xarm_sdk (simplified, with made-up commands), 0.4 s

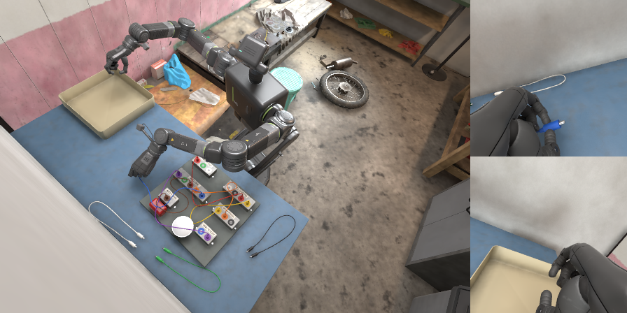R 539 -435 190, 37 21 -90, 93 0 38, 11, tips 17 28 106, 18 66 108, 6 43 74, -10 40 66, -21 39 59. L 684 6 58, 30 -24 -92, -87 -47 -16, 1, tips 18 -34 106, 19 -57 107, 7 -44 68, -10 -40 60, -21 -40 54. Base. Camera 766 607 1103, -40 -35 -85, -79 60 13
right.set_servo_cartesian([538.5, -434.9, 189.8, 157.2, -11.2, 94.7])
right.set_gripper_position(98)
right.move_thumb(17.2, 28.5, 106.2)
right.move_index(17.5, 65.8, 108.1)
right.move_middle(6.2, 43.3, 74.0)
right.move_ring(-9.8, 40.2, 65.7)
right.move_little(-21.4, 39.3, 59.3)
left.set_servo_cartesian([684.2, 5.6, 58.4, -170.3, -20.4, -64.7])
left.set_gripper_position(12)
left.move_thumb(18.1, -34.1, 106.1)
left.move_index(18.8, -57.3, 107.4)
left.move_middle(6.6, -43.6, 67.5)
left.move_ring(-9.8, -40.1, 60.1)
left.move_little(-21.1, -40.1, 54.3)
base.move(0.0, 0.0, 0.0)

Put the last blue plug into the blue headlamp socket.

right.set_servo_cartesian([538.6, -434.9, 189.1, 157.3, -11.2, 94.7])
right.set_gripper_position(101)
right.move_thumb(17.9, 28.2, 106.3)
right.move_index(16.9, 66.2, 108.1)
right.move_middle(6.2, 43.0, 73.7)
right.move_ring(-9.9, 40.1, 65.7)
right.move_little(-20.6, 39.7, 59.2)
left.set_servo_cartesian([678.3, 34.9, 105.2, -160.8, -14.7, -81.4])
left.set_gripper_position(0)
left.move_thumb(18.4, -36.9, 104.8)
left.move_index(19.1, -54.4, 105.2)
left.move_middle(6.6, -44.7, 65.7)
left.move_ring(-9.9, -41.0, 59.4)
left.move_little(-21.0, -40.8, 53.1)
base.move(0.1, 0.0, 0.0)
